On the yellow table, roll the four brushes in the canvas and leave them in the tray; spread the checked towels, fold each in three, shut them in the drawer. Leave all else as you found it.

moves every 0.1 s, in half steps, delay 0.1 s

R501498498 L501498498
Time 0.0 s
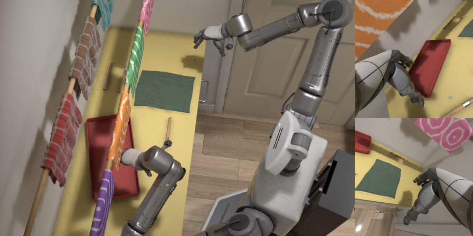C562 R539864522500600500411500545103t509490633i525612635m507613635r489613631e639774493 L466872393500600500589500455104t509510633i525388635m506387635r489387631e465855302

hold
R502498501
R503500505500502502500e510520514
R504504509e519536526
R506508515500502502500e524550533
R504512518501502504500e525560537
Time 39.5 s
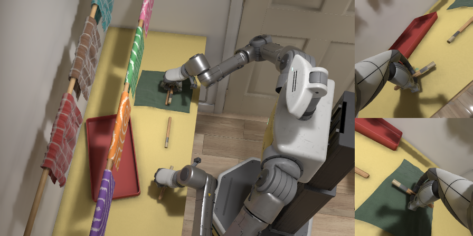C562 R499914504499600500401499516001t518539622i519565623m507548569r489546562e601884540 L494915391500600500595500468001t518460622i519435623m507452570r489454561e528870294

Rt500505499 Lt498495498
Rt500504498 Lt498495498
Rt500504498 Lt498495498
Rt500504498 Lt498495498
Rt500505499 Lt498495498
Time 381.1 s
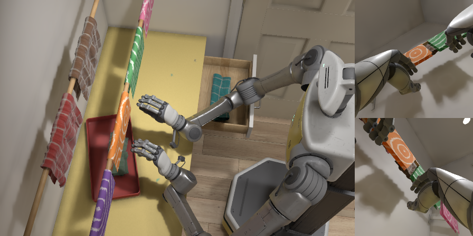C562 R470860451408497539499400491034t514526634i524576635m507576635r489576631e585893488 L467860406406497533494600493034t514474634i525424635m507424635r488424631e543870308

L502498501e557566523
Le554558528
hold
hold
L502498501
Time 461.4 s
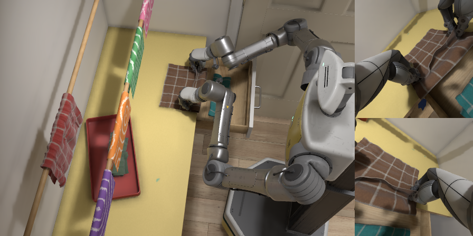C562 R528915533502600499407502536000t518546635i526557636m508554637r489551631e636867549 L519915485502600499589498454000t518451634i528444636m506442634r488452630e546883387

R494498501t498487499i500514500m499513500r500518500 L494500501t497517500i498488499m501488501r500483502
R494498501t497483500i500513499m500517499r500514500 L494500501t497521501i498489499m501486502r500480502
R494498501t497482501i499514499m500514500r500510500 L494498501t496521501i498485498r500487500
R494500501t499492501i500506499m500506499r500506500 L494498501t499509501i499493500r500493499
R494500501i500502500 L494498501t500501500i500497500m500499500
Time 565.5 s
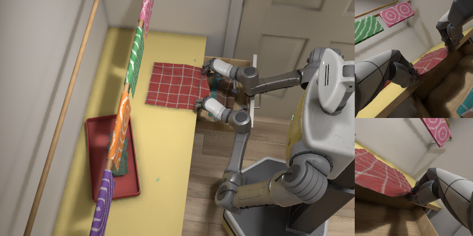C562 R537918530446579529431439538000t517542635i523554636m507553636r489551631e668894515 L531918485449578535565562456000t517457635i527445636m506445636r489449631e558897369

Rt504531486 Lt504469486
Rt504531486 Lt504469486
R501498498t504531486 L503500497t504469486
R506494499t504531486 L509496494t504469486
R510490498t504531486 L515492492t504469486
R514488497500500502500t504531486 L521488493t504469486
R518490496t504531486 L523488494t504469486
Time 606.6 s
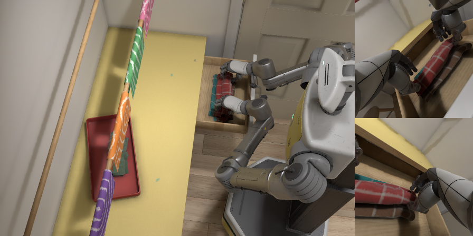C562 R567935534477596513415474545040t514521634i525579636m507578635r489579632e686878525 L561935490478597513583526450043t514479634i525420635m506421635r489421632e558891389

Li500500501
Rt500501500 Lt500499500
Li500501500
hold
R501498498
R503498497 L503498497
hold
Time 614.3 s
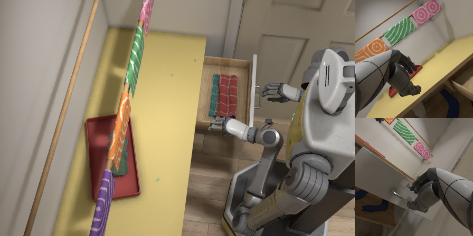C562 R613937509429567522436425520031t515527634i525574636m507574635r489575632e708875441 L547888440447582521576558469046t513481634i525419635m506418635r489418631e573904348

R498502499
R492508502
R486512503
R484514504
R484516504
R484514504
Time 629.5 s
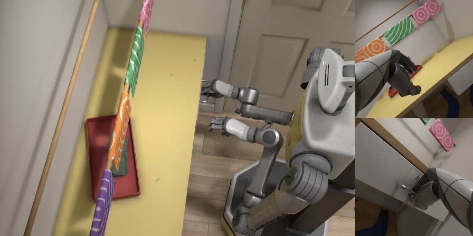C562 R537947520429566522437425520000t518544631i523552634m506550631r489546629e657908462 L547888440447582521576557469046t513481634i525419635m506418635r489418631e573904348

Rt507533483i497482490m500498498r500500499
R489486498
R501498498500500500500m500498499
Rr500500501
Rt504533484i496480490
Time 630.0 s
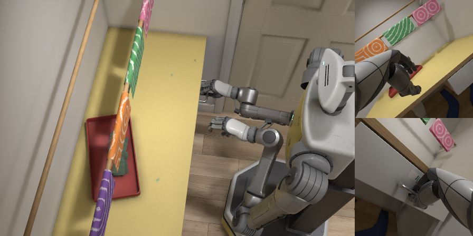C562 R536948520428566522437425520000t518545631i523553634m506550631r489546628e657908462 L547888440447582521576557469046t513481634i525419635m506418635r489418631e573904348

Rt504531484
Rt504531484
Rt504531483m499495498
R491490498t504532483i494479489
R487490499501498498500t504532483
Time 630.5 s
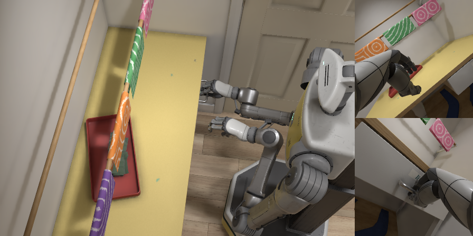C562 R536948520428566522437425520000t518547631i525554635m506551632r489546629e657908462 L547888440447582521576557469046t513481634i525419635m506418635r489418631e573904348

R484488500t504532483
R482488500t504533483
Rt504533482
Rt504534482
R485490499t504534481
Rt504534481
Rt504534481
Rt504534481
Rt504534482i495482490
R493490496t502522490i497492495m501504500r500508501
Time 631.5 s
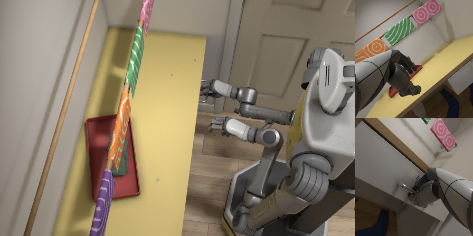C562 R535948520429567522436426519000t518545632i525551634m505549632r489546629e656908463 L547888440447582521576558469046t513481634i525419635m506418635r489418631e573904348

R499492494t498498499i501509500m501513502r500518502
R501492496t497481502i501519501m501526504r500529503
R503492495t496476502i501520501m501525504r500521501
R501492496i501521502m501526505r500511500
R497492497500500500500t499492500i501522502m501526505r500507499
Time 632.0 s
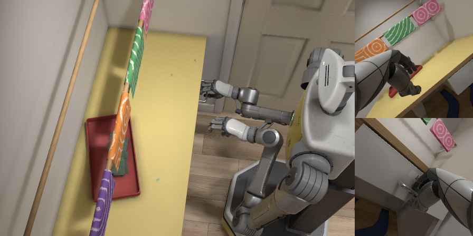C562 R537948520429567522436426519019t515527634i525564633m506562631r489573632e658908462 L547888440447582521576558469046t513481634i525419635m506418635r489418631e573904348

R497492497t500499500i500521502m501526505
R497490497i500521502m501526504r500503500
R495488497i500519502m501524504
R493488498i500517502m501522503
R495486497i500516502
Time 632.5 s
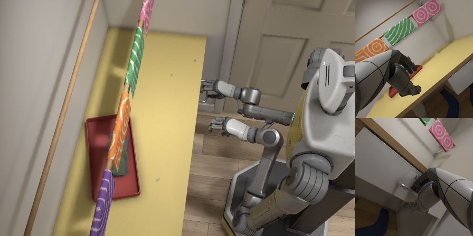C562 R540947519429567522436426520037t514523634i524577634m506577634r489578631e660908461 L547888440447582521576558469046t513481634i525419635m506418635r489418631e573904348

R498486499i501514501
R500486498i501513501m501515502
R501488498i502511501m501511502
R507484496i502509501m500508502
R513478495i502506501m500504501
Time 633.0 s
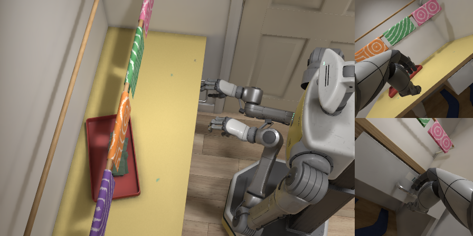C562 R541945519429567522436426520046t514523634i524584636m507588636r489578631e662907461 L547888440447582521576557469046t513481634i525419635m506418635r489418631e573904348

R521474495i501503501m500500501
R528474495i501499500m500492499
R534470496i499491499m500488498
R538468495i499490499m500490498
R534474494i499492499m500494499
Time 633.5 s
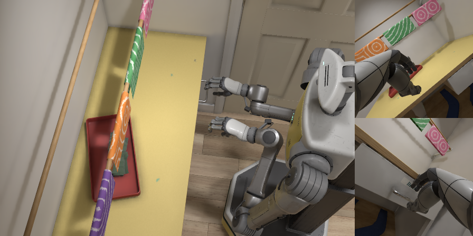C562 R547938518429567522436426519043t514523634i525583636m507582636r489578631e670905461 L547888440447582521576557469046t513481634i525419635m506418635r489418631e573904348

R529482493500500502500
R533484492501500504500
R541482492501500506500
R549486490501500506500
R549490490
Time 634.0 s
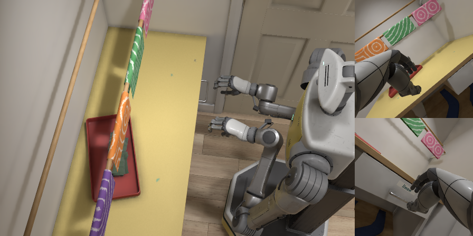C562 R557934517428565523438424519038t514523634i525578635m507578635r489578631e679901459 L547888440447582521576557469046t513481634i525419635m506418635r489418631e573904348

R549494490501500504500
R549494490501500504500
R551496490501500504500
R549496490
R541498492500500502500
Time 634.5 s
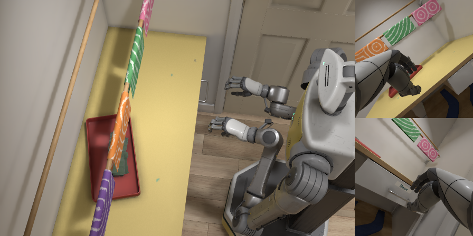C562 R570932514426563523440422518038t514523634i525578635m507578635r489578631e687896453 L547888440447582521576557469046t513481634i525419635m506418635r489418631e573904348

R529498493
R516500496500500502500
hold
hold
hold
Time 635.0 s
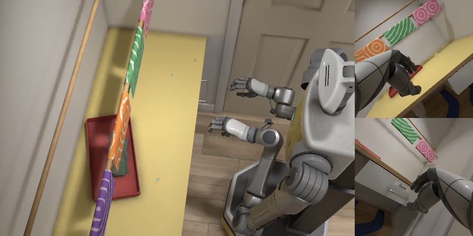C562 R575932513425562523441421518038t514523634i525578635m507578635r489578631e691893450 L547888440447582521576557469046t513481634i525419635m506418635r489418631e573904348

hold
hold
hold
hold
hold
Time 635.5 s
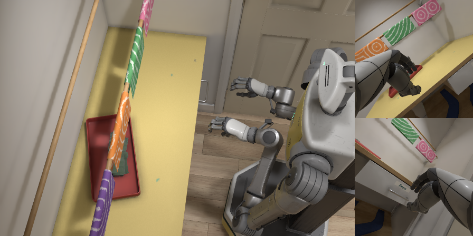C562 R575932513425562523441421518038t514523634i525578635m507578635r489578631e691893450 L547888440447582521576557469046t513481634i525419635m506418635r489418631e573904348

hold
hold
hold
hold
hold
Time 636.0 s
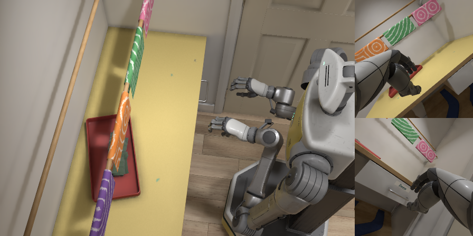C562 R575932513425562523441421518038t514523634i525578635m507578635r489578631e691893450 L547888440447582521576557469046t513481634i525419635m506418635r489418631e573904348

done
